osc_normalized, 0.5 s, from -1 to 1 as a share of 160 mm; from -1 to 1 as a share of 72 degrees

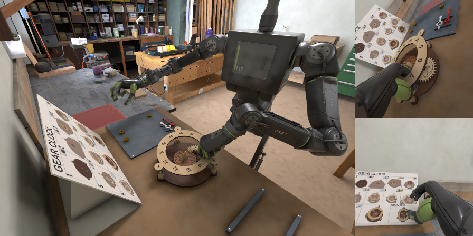R 562 -363 1029, 73 37 -57, 68 -45 58, 32, tips 15 23 124, 24 70 126, 7 70 125, -10 40 66, -22 39 59. L 468 49 892, 4 6 -100, -61 79 2, 0, tips 17 -48 119, 24 -55 124, 6 -49 120, -10 -43 56, -22 -42 51. Base. Camera 886 252 1362, -63 -55 -54, -67 75 2

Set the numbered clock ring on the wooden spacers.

[0.000, 0.000, 0.000, 0.000, 0.000, 0.000, 0.33, 0.000, 0.000, 0.000, 0.000, 0.000, 0.000, 0.000, 0.000, 0.000, 0.000, 0.000, 0.000, 0.000, 0.000, 0.000, -0.005, 0.020, -0.055, 0.024, -0.048, -0.012, 1.00, 0.000, -0.009, 0.001, -0.001, 0.014, -0.002, -0.005, 0.017, 0.000, 0.000, 0.000, 0.000, 0.000, 0.000, 0.000, 0.000, 0.000, 0.000]
